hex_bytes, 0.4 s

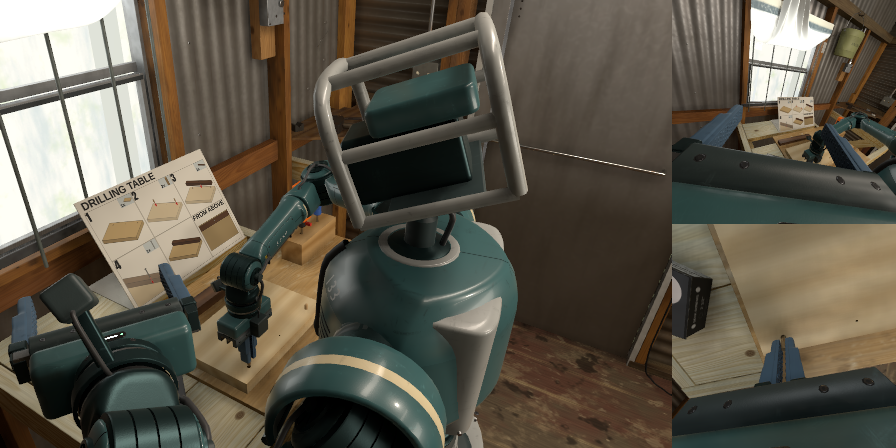R -158 748 751, 1 100 1, 51 -1 86, 6. L -212 297 372, -49 7 87, 87 1 49, 110. Base. Camera 1702, 1 50 87, 100 -3 0

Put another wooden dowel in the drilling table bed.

8057FC8AC800800800FF4800800800800800800000800800800
